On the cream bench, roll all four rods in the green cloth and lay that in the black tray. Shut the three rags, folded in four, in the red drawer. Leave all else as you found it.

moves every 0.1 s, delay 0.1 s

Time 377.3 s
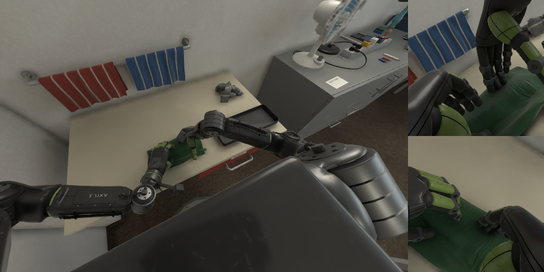C558 R484630318487595470440516578096t516489624i521604624m504604625r487605622l472603603e578605306 L467633312515584553505553415035t515477625i521428625m504427625r487427622l472425610e391577256 E474557

hold
hold
Rr499504499
Lt500506501
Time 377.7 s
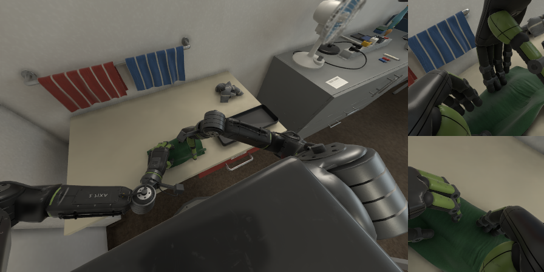C558 R484630318487595470440516578096t515489624i521604624m504604626r487604622l472603603e578605306 L467633312515584553505553415036t515478624i521428625m504427625r487427622l472425610e391577256 E474557

Rm499501499 L500501497
L501501495
Rr498504499 L503501493
L504501491
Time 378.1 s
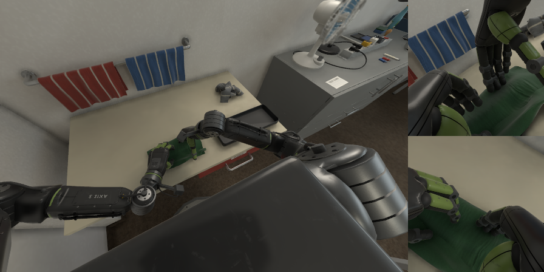C558 R484630318487595470440516578096t515489624i521604624m504605625r488605622l472603603e578605306 L468633311515584553505553415036t515478624i521428625m504427625r487427622l472425610e391577256 E474557

L505501488
Rm501500500r498504499 L505501486e503505500
L505501486
L505501487
